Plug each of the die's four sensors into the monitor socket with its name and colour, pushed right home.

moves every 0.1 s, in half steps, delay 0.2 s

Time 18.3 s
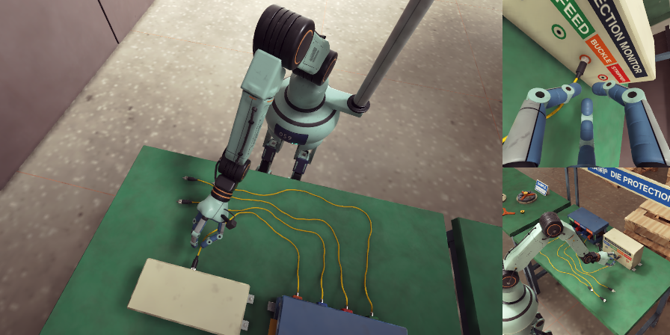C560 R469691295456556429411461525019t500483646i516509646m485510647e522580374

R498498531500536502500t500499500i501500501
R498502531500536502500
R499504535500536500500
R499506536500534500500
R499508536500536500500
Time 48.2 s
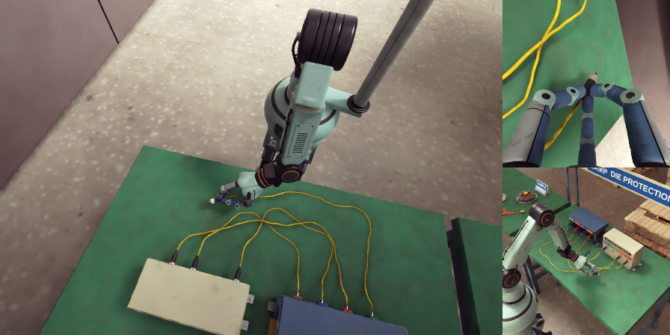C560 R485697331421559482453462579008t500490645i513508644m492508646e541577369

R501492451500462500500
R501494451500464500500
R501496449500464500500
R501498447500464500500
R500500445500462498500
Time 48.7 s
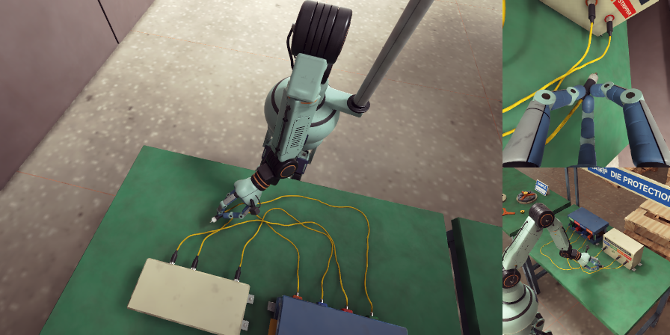C560 R487695316432559456429462559008t500490645i513508644m492508646e538575371

R501502447500464498500
R501502447500464500500
R498504446498464500500
R496508446500464498500
R495510446500464500500
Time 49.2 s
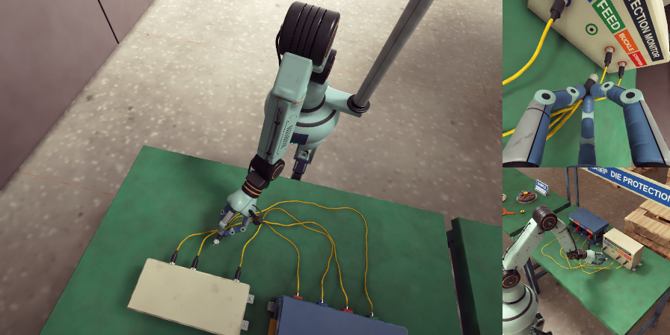C560 R488695301451559436413462532008t500490645i513508644m492508646e533577372

R493510452500468500500
R495508464500474500500
R497506476500482498500
hold
R498502498498498500500
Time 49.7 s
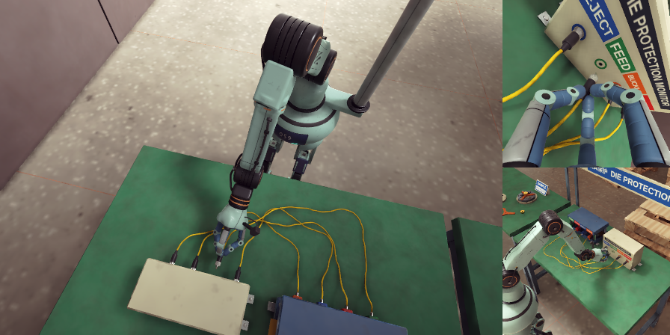C560 R487698288472560425407462504008t500490645i513508644m492508646e526582370

R500500500
hold
hold
R497500496
R495498491
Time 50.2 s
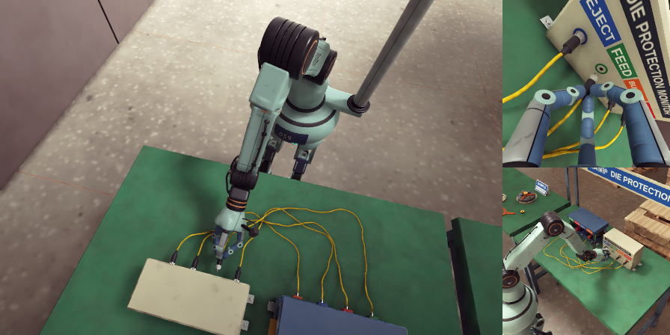C560 R487698286475559423407463501008t500490645i513508644m492508646e524584370

R494498489
R495498491
R495500491498502500500
R497500490
R498500488
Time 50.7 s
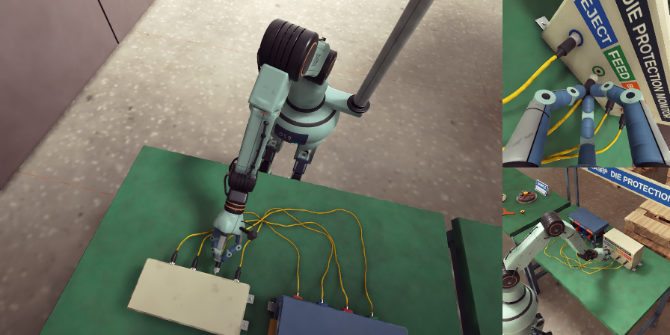C560 R486698284475559423407463502008t500490645i513508644m492508646e524584369

R496498488
R497500490
R496500488
R496500486
R496498484
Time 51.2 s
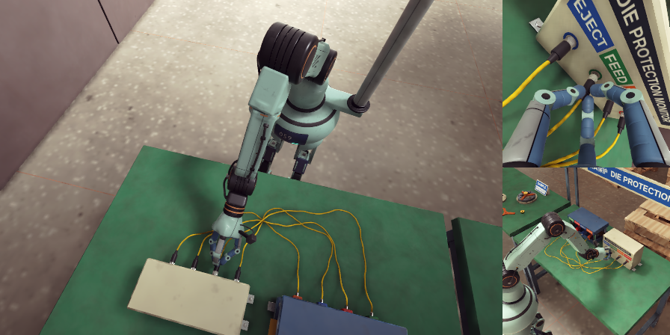C560 R485698281474559423407463502008t500490645i513508644m492507646e524585368

R496498482
R495500480i503501499
R495502480
R495498478t500504498m507494496
R495498477i503502499m505495497
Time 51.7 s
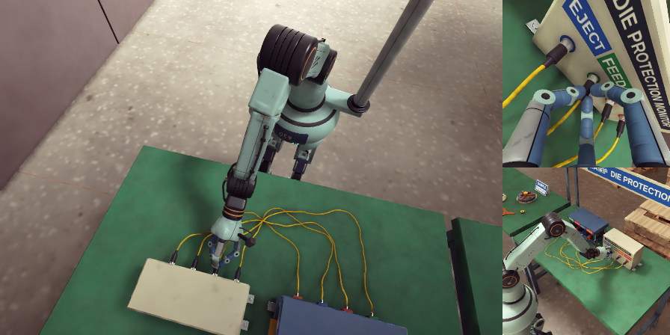C560 R485698280474559423407463502008t500490645i513508644m491507646e524586367

R499502496500500500500i503502500
R500500498i503502501
hold
R499500496498500500500
hold
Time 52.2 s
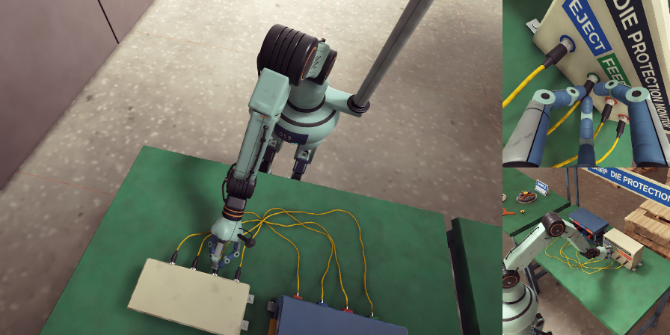C560 R484698279475560424407463502012t500491644i518510643m490507646e524586368

hold
R501498506498500502500t500503499m504496498
R505494520t500501500m502498499
R510484539t500498500m499501500
R513470553t500495501i503502500m495503501
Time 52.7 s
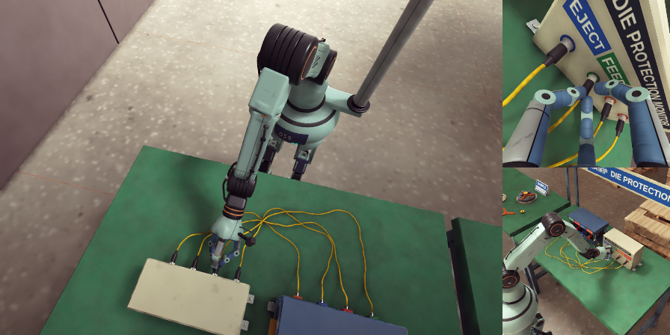C560 R485697280474559423408462502010t500492644i518510644m492506645e524586368

R514450557t500483501i512507501m485509501
R514438555t500480502i513508502m483509501
R513434551t500483502i509505502
R513442547t500490501i502501501
R509456537i498499501m496502500
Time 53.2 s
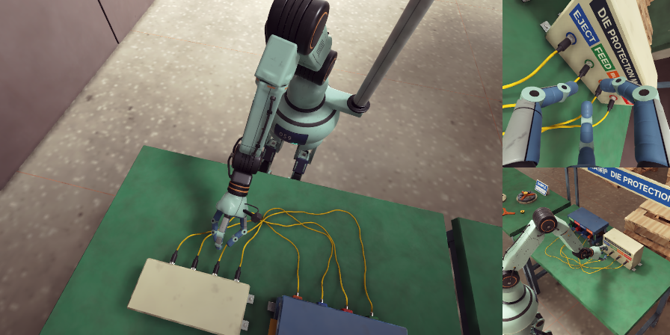C560 R488687293474558423408462503034t500478645i526515645m481512646e528574378

R506470527
R502486514m499500500
R501496504
hold
hold
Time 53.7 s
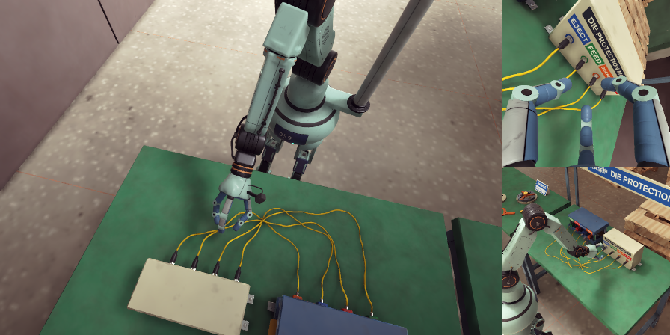C560 R490676302474558423408462502048t500469646i528516646m473516646e532565388

hold
hold
hold
hold
hold
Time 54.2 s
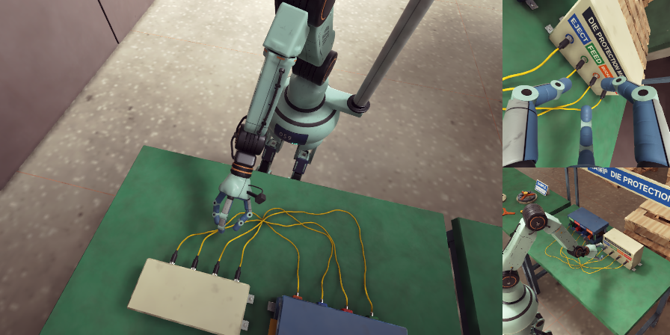C560 R490676302474559423408462502047t500468646i527516646m473516646e532565388

hold
hold
hold
hold
hold
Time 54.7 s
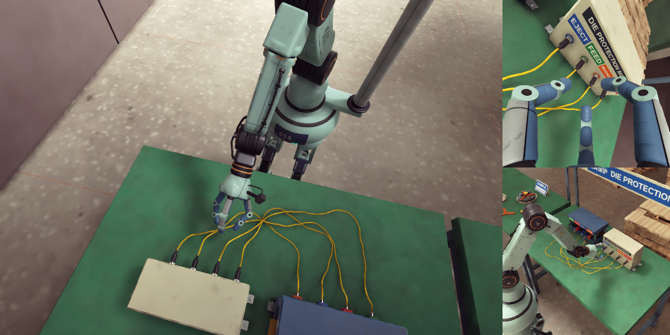C560 R490676302474559423408462502047t500468646i527516646m473516646e532565388

done
